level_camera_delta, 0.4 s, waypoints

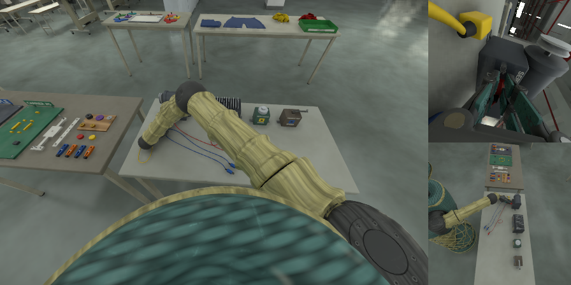R -274 699 706, 49 3 87, 1 -100 3, 13. Base. Head -14 54. Camera 1600, 0 81 59, 100 0 0

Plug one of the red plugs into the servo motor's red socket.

R499500499501500499515 B500500500
